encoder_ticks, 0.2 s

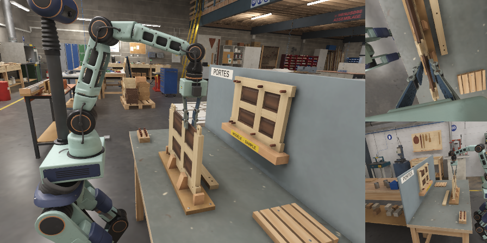R joints 1 13 -24 94 9 77 63, 451 -145 304, 0 7 -100, 100 -1 0, 20. Torso joints 324. Base. Camera 163 -910 564, 30 91 -30, 95 -30 4
2060,2193,1773,3115,2153,2920,2769,20,324,0,0,2048

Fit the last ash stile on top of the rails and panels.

2060,2191,1772,3109,2151,2927,2771,21,324,0,0,2048
